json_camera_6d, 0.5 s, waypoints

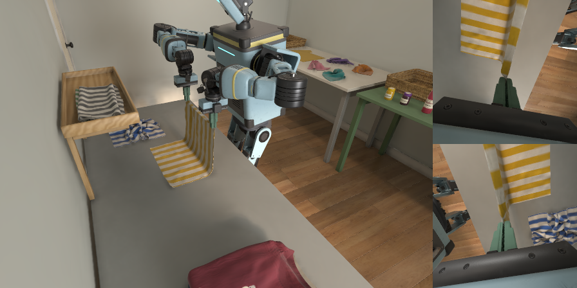R -153 -240 1343, 0 83 55, -89 25 -38, 2. L -14 -82 1103, -1 83 56, 90 -24 37, 2. Base. Camera 1611, 0 -83 -56
{"right": {"position": [-0.153, -0.240, 1.343], "rotation": [0.453, 0.495, -0.742, -0.892, 0.248, -0.379], "gripper": 0.002}, "left": {"position": [-0.014, -0.082, 1.103], "rotation": [-0.441, -0.503, 0.743, 0.897, -0.240, 0.370], "gripper": 0.002}, "base": [0.000, 0.000, 0.000]}

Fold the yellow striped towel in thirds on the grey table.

{"right": {"position": [-0.114, -0.218, 1.383], "rotation": [0.453, 0.500, -0.738, -0.891, 0.290, -0.350], "gripper": 0.000}, "left": {"position": [0.027, -0.057, 1.142], "rotation": [-0.442, -0.499, 0.745, 0.896, -0.282, 0.342], "gripper": 0.000}, "base": [0.000, 0.000, 0.000]}
